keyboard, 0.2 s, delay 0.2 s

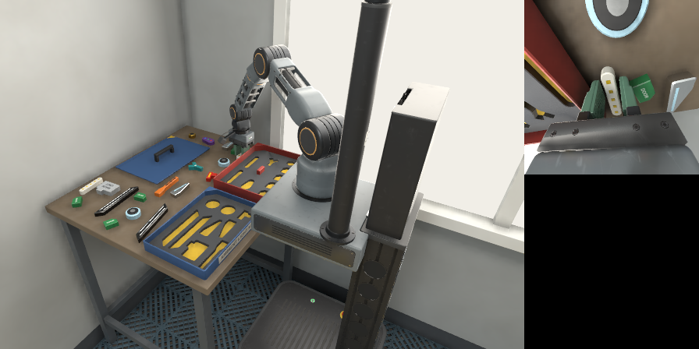R -76 763 1331, 0 100 1, -80 0 60, 27. Base. Camera 1606, 1 55 84, 100 -1 0

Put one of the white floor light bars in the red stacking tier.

> x27
